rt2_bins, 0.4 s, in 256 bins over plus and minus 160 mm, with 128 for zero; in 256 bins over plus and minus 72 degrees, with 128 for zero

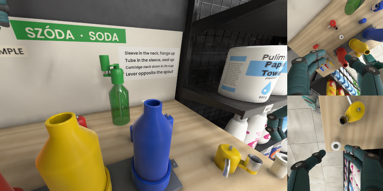R 371 -357 111, 1 1 -100, 94 33 1, 47, tips 0 -33 145, 12 32 146, -12 32 147. L 432 279 361, -1 0 -100, -34 -94 0, 48, tips 0 33 145, 12 -32 147, -12 -32 147. Base. Camera 200 -1 299, 93 -1 -37, -1 -100 0

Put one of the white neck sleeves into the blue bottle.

0 129 127 101 128 128 128 158 128 128 128 128 128 128 128 128 128 128 128 128 128 128 128 157 128 128 128 128 128 128 128 128 128 128 128 128
